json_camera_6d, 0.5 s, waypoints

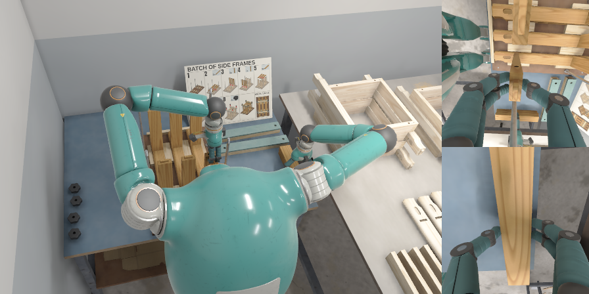R 327 99 1664, -7 64 76, 97 -15 21, 48, tips 0 -32 146, 12 33 147, -12 34 147. L -32 30 1384, -5 65 76, -25 -74 62, 13, tips 0 16 145, 12 -14 146, -12 -15 147. Base. Camera 1360, 7 -65 -76
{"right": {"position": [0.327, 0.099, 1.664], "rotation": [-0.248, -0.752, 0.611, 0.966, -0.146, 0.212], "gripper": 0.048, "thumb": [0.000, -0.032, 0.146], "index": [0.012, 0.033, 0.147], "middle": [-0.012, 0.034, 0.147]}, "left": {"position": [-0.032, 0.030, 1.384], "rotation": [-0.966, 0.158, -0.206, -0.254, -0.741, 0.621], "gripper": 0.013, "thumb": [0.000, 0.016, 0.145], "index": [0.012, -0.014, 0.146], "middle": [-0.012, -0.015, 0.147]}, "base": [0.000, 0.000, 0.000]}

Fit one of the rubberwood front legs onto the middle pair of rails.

{"right": {"position": [0.328, 0.089, 1.651], "rotation": [-0.250, -0.742, 0.622, 0.965, -0.141, 0.219], "gripper": 0.029, "thumb": [0.000, -0.006, 0.137], "index": [0.012, 0.010, 0.142], "middle": [-0.012, 0.013, 0.142]}, "left": {"position": [-0.032, 0.032, 1.386], "rotation": [-0.968, 0.151, -0.201, -0.246, -0.736, 0.631], "gripper": 0.000, "thumb": [0.000, -0.007, 0.133], "index": [0.012, 0.003, 0.139], "middle": [-0.012, 0.005, 0.139]}, "base": [0.000, 0.000, 0.001]}
